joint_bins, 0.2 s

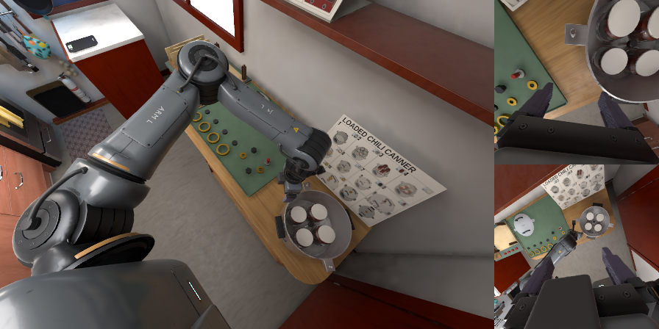R joints 153 2 -137 52 74 111 -53, 450 -13 747, 16 11 -98, -31 -94 -16, 94. L joints 100 23 -113 103 -69 5 -55, 456 97 180, 0 -1 -100, -69 -72 0, 86. Torso joints 767. Base. Head 47 63. Camera 203 46 790, 31 33 -89, 73 -68 0

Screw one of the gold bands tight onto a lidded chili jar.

128 128 129 127 127 129 127 255 127 156 122 139 129 120 140 233 127 128 128 128 128 128
